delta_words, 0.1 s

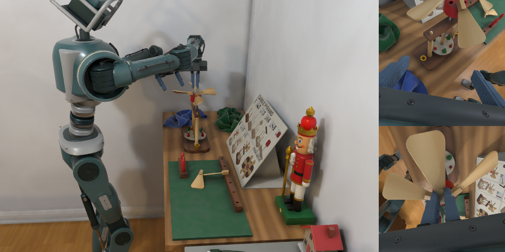R 34 483 1598, 2 99 -15, 100 0 10, 10. L -77 515 1698, 46 74 -49, -73 0 -68, 110. Base. Camera 773, 0 40 92, 100 -1 0

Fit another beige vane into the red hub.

R down 8 tipnear 2 close 10 L right 0 B500500500
